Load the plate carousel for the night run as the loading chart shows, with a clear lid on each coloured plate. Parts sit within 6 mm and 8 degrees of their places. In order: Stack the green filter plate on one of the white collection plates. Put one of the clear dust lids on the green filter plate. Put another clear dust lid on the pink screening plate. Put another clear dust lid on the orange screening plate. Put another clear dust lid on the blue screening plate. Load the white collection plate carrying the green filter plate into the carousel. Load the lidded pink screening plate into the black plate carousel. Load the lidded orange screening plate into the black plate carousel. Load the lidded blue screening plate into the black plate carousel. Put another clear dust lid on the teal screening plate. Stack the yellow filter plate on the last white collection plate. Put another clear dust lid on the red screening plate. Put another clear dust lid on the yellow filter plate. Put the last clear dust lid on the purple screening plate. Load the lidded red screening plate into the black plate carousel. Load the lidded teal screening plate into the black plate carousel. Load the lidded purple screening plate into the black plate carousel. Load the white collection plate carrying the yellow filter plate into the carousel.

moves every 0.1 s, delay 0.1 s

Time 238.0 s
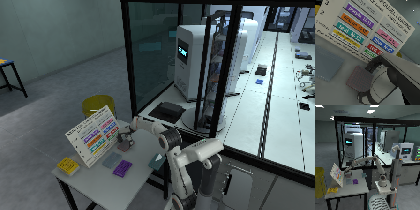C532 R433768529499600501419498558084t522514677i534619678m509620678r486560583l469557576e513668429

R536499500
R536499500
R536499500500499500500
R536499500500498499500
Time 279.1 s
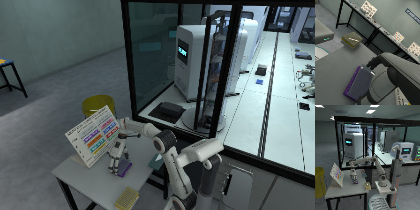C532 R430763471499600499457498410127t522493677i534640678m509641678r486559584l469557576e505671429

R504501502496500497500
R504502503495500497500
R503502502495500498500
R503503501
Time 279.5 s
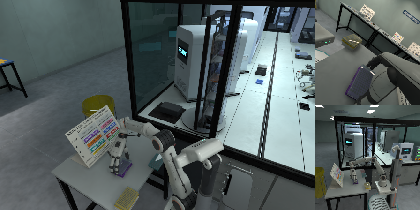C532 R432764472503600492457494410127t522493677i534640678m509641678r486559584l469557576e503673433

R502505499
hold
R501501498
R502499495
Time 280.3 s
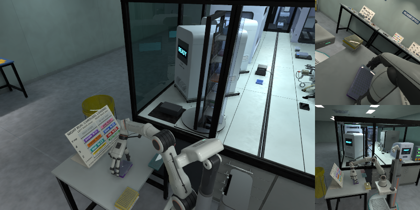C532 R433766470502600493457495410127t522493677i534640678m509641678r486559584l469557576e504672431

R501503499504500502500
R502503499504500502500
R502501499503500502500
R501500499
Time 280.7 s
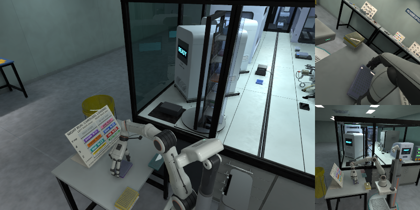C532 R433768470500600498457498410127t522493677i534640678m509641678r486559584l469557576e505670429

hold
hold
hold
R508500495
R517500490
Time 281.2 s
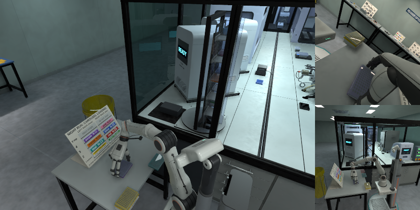C532 R434768469500600499457498410127t522493677i534640678m509641678r486559584l469557576e506670428

R524499486500501500500
R528499484500502500500t499505501
R531499483500502500500
R532499483500502500500
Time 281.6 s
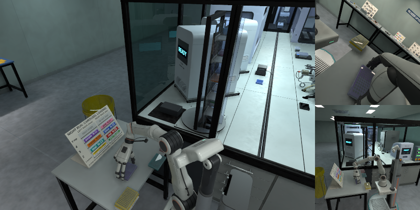C532 R445768463499600499455499411127t521492677i534640678m509641678r486559584l469557576e515665420

R531499482500503499500
R530499482499503499500
R530499482499502499500
R529499484499502499500
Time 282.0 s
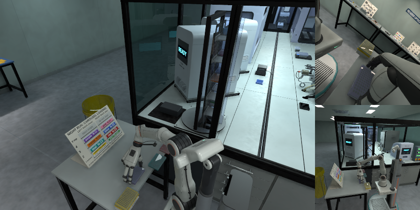C532 R460768454498600500451499413127t521492677i534640678m509641678r486559584l469557576e524661409

R526499486
R522499488499501499500
R517499490
R513499493
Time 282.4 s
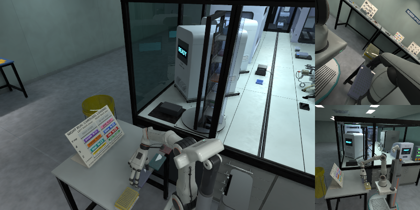C532 R469767450498600499450498414127t521492677i534640678m509641678r486559584l469557576e530660401

R510500495
R507500496
R504499498500500499500
hold
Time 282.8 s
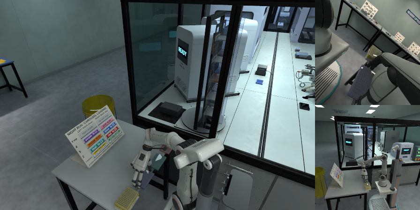C532 R472767448499600499450498414127t521492677i534640678m509641678r486559584l469557576e531660399

R500500500
Rt501506501
hold
hold
hold
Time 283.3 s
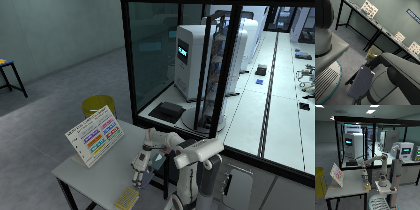C532 R472768448499600499450499414126t522493677i534640678m509641678r486559584l469557576e531660399

hold
hold
R500500501
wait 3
Rt500503500i500498500m500499500
Rt499500500i500499500m500500501
R500499499t500499500i500501500m500501500
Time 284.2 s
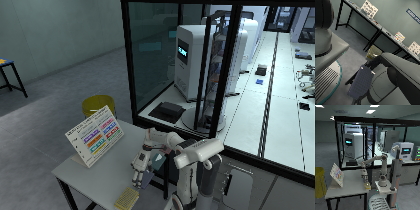C532 R472768448499600499450499414127t522492676i534640678m509641678r486559584l469557576e531660400

Rt500499500i500502500m500502500
Rt500498500i500503500m500503499
Rt500497500i500503500m500503500r500500501
Rt500497500m500503500r500498504l501498503
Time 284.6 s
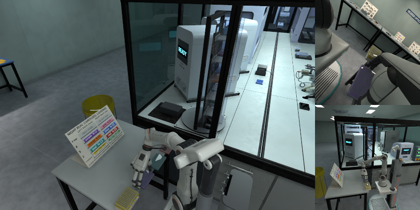C532 R472767448499600499450499414132t521490676i534643678m509644678r486559584l469557576e531660399

Rt500498500i500502500r500497505l500498506
Rr500498505
Rr500500503l500501504
Rr500500503l501500503
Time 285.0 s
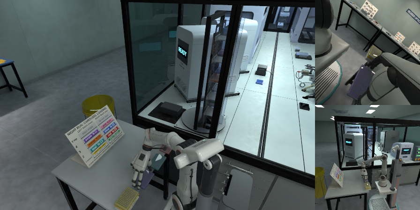C532 R472767448499600499450499414136t521487676i534646678m509646678r486556590l469555582e531660399

R501499500r500500503
R501494500r500500503
R500486500
R497477498500501500500
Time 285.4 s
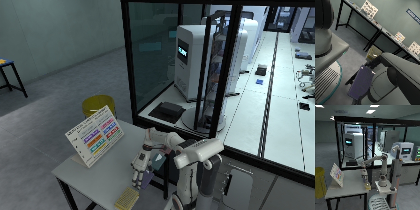C532 R472766448499600499450499414136t521487676i534646678m509646678r486557593l470555584e532660398

R494470493500504500500
R485471483500508499500
R473480469500514499500
R465491460500518500500
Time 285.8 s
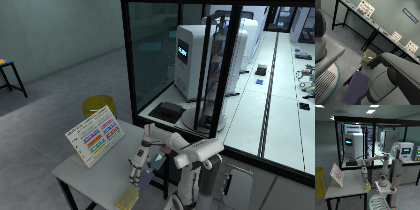C532 R467754443500600499442499419136t521487676i534646678m509646678r486557594l470555584e538660389

R463496457501519501500
R464499458501519501500
R467499461500518502500
R473499468500515503500
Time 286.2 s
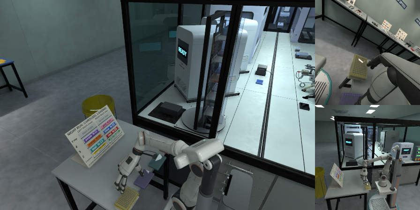C532 R451753424503600501421502439136t521487676i534646678m509646678r486557594l470555584e549663383

R481500477500511503500
R488500486499506503500
R495500494499502503500
hold
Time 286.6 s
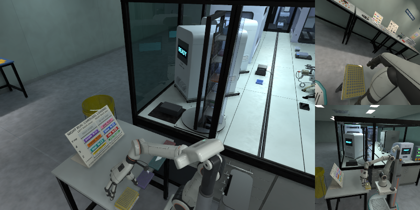C532 R443752415501600500413501450136t521487676i534646678m509646678r486557594l470555584e554664383

hold
hold
R500498501
R500495501e500495500
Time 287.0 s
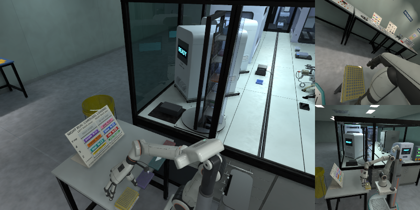C532 R443752415500600500413500450136t521487676i534646678m509646678r486557594l470555584e554664383

R501490500e500489500
R501485500e500484500
R500480501e500481500
R500476501e501480500
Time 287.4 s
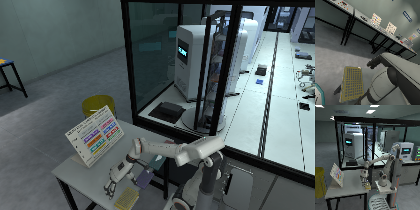C532 R443747415500600500413500450136t521487676i534646678m509646678r486557594l470555584e554657383

R500474500e502480499
R500476500e501480500
R501479500e500480500
R501480501e500480500
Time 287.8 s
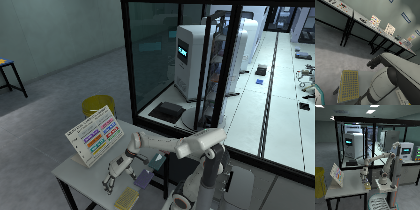C532 R443736415499600500413500450136t521487676i534646678m509646678r486557594l470555584e555649382

R500481501e500480500
R500482500e499480501
R500481500e500480500
R500480500e500480500
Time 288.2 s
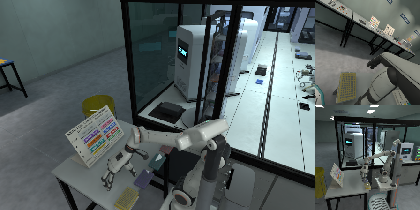C532 R443728415500600500413500450136t521487676i534646678m509646678r486557594l470555584e555640383

R501480501e500480500
R501479501e500480500
R500480500e500480500
R500480500e500480500
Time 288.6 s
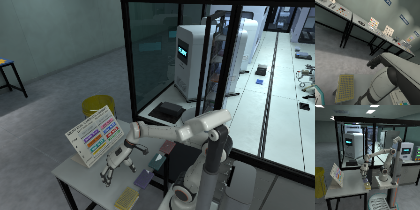C532 R443719415500600500413500450136t521487676i534646678m509646678r486557594l470555584e555631383

R501481500e500480500
R501480501e500480500
R500479501e500480500
R500480500e500480500
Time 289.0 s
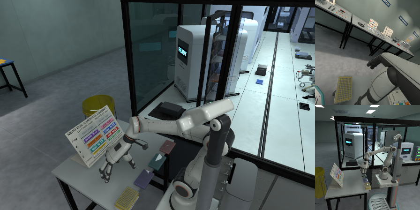C532 R444710415500600500413500450136t521487676i534646678m509646678r486557594l470555584e555622382

R500480500e500480500
R500480501e500480500
R500482501e500480500
R501488500e499481501
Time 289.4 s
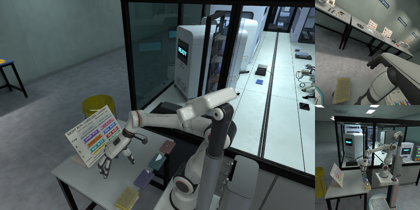C532 R443701415499600500413500450136t521487676i534646678m509646678r486557594l470555584e555613383

R501494500e499488501
hold
hold
hold
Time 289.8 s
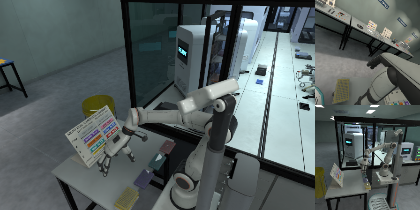C532 R443699415500600500413500450136t521487676i534646678m509646678r486557594l470555584e554610383

hold
hold
B499499499
B496495495
B491488490
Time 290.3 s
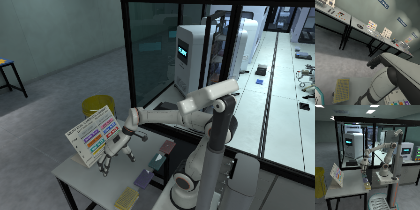C532 R444699416500600500413500451136t521487676i534646678m509646678r486557594l470555584e555610383

B486481485
B482475479
B477471474
B473465470
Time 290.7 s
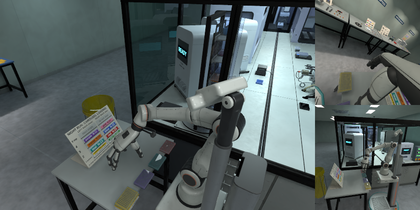C532 R458699427500600500410500456136t521487676i534646678m509646678r486557594l470555584e567610387

B469460466
B465456461
B462453458
B460450456
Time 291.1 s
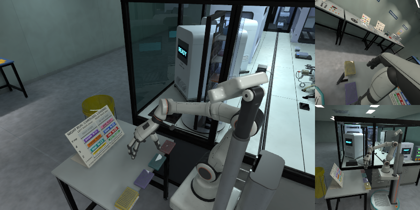C532 R486699445500600500406500467136t521487676i534646678m509646678r486557594l470555584e589610393

B458448455
B457446453
B456445452
B456445451
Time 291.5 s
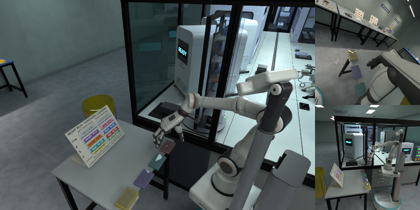C532 R523699463500600500402500480136t521487676i534646678m509646678r486557594l470555584e618610397

R501499500 B456446452
B458448454
B460450456
B463453459
